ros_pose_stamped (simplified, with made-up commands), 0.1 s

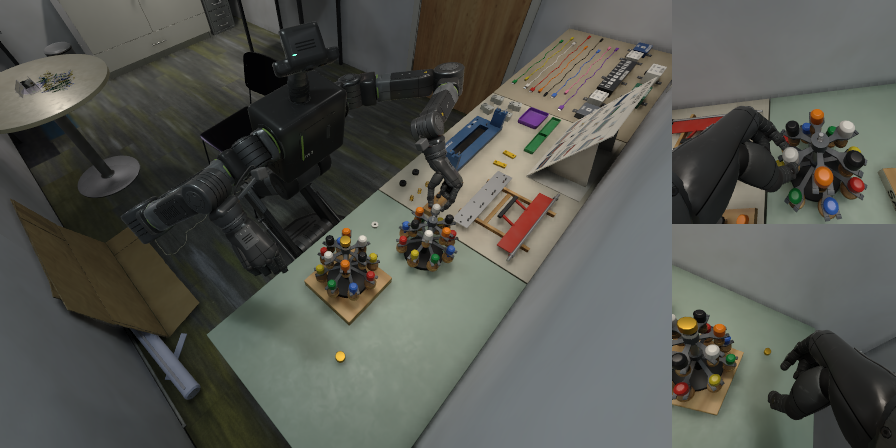R 401 -403 278, 2 20 -98, 99 -15 -1, 19, tips 16 23 124, 15 71 125, 7 43 74, -10 40 66, -21 39 59. L 543 57 181, 9 -45 -89, -97 -26 4, 9, tips 16 -29 124, 16 -62 125, 6 -45 63, -10 -43 56, -22 -41 51. Base. Camera 788 -553 913, -46 40 -80, 71 70 -6
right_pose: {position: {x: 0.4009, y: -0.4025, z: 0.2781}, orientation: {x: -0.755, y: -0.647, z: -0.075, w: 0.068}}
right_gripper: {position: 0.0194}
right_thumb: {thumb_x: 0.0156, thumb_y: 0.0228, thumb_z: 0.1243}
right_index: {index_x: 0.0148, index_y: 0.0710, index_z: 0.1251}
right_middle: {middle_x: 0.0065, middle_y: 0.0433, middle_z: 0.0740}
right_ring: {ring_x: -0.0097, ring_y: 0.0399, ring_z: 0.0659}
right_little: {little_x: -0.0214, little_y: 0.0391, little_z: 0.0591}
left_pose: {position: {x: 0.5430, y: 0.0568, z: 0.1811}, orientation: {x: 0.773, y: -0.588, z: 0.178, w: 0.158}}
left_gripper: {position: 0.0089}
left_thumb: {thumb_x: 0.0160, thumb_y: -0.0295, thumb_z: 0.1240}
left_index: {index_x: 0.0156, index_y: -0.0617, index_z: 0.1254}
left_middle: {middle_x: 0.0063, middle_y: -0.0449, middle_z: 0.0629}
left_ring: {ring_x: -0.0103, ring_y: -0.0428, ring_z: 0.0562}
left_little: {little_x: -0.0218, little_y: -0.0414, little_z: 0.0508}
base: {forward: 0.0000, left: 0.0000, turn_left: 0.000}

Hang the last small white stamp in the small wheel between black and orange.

right_pose: {position: {x: 0.4008, y: -0.4029, z: 0.2776}, orientation: {x: -0.756, y: -0.647, z: -0.075, w: 0.068}}
right_thumb: {thumb_x: 0.0154, thumb_y: 0.0230, thumb_z: 0.1243}
right_index: {index_x: 0.0146, index_y: 0.0706, index_z: 0.1251}
right_middle: {middle_x: 0.0065, middle_y: 0.0435, middle_z: 0.0743}
right_ring: {ring_x: -0.0097, ring_y: 0.0398, ring_z: 0.0659}
right_little: {little_x: -0.0212, little_y: 0.0391, little_z: 0.0588}
left_pose: {position: {x: 0.5431, y: 0.0568, z: 0.1810}, orientation: {x: 0.773, y: -0.588, z: 0.178, w: 0.158}}
left_gripper: {position: 0.0000}
left_thumb: {thumb_x: 0.0173, thumb_y: -0.0403, thumb_z: 0.1211}
left_index: {index_x: 0.0170, index_y: -0.0521, index_z: 0.1224}
left_middle: {middle_x: 0.0062, middle_y: -0.0451, middle_z: 0.0630}
left_ring: {ring_x: -0.0105, ring_y: -0.0430, ring_z: 0.0561}
left_little: {little_x: -0.0214, little_y: -0.0415, little_z: 0.0507}
base: {forward: -0.0001, left: -0.0001, turn_left: 0.000}
